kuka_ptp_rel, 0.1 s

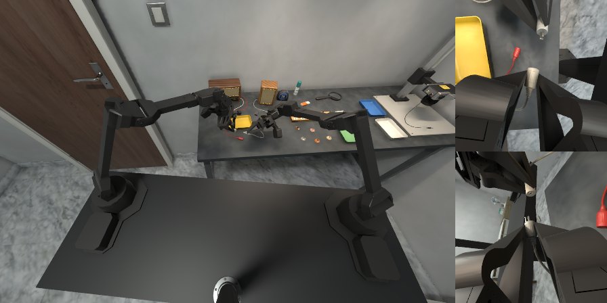R joints 29 49 70 73 88 110, 401 -53 110, -58 77 -27, 64 22 -74, 13. L joints 48 35 66 13 66 127, 403 26 122, 0 -30 -95, -99 13 -4, 14. Camera -135 6 696, 58 5 -82, 8 -100 0

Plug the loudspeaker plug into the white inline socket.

R: PTP_REL {A1 0.00, A2 0.11, A3 -0.12, A4 0.18, A5 0.14, A6 0.07}
R: GRIP(2.7)
L: PTP_REL {A1 0.03, A2 -0.15, A3 0.32, A4 -0.24, A5 -0.33, A6 0.23}
L: GRIP(3.9)
